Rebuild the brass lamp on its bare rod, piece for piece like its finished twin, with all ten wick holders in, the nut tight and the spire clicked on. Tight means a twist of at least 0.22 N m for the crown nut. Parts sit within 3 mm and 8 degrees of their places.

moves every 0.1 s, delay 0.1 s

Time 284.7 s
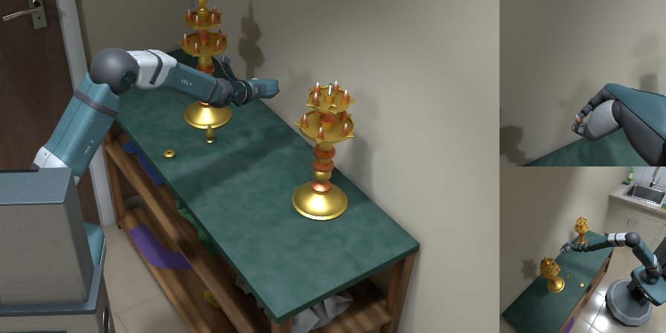C540 R513761645504552585600500495000t515536624i516557625m507544564e430689549

R512462459499506500500
R513462459500506500500
R513462459500507500500
R513463459500507500500
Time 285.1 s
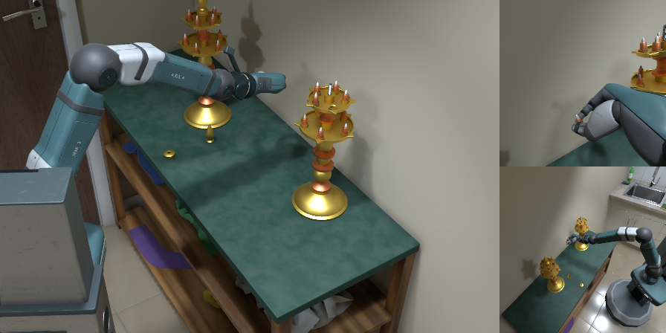C540 R518745628512553584599500486000t515536624i516557625m507544564e424679537

R514463459499507500500
R515464459499507500500
R515464458500507500500
R516466458500508500500
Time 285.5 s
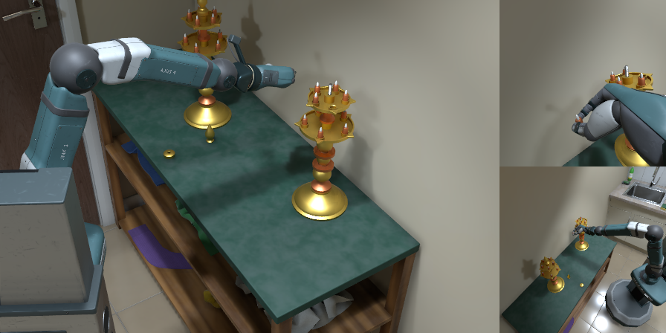C540 R524729611520553583597500476000t515536624i516557625m507544564e418673527

R518468457500508500500
R520470456499508500500
R523474456499509500500
R526480457500509500500
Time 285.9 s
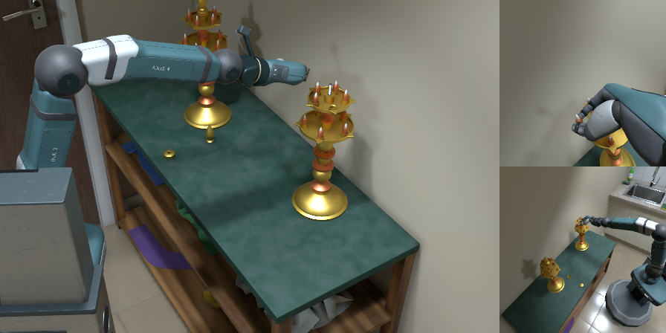C540 R531716593529553579594500465000t515536624i516557625m507544564e413670519

R529490460500509500500
R531500465500508500500
R530511471500506500500t503514495i503485494m500501499
R526518478500505500500
